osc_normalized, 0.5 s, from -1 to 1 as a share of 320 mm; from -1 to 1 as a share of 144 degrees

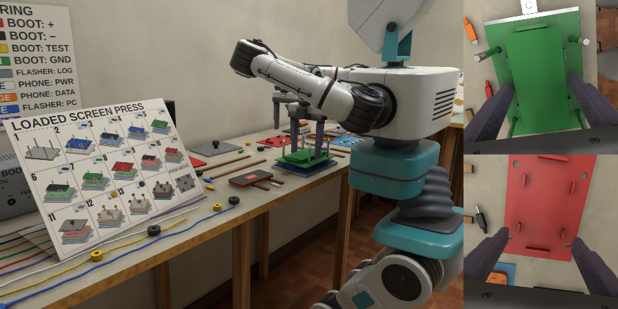R 611 -229 54, 0 0 -100, 100 0 0, 94. L 323 40 55, 0 0 -100, -100 0 0, 85. Base. Camera -321 1032 390, 68 -67 -28, -70 -71 -1

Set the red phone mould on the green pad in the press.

[0.002, 0.009, -0.108, 0.000, 0.000, -0.003, -0.46, 0.008, 0.036, 0.222, 0.000, 0.000, 0.061, -0.39, 0.000, 0.000, 0.000]
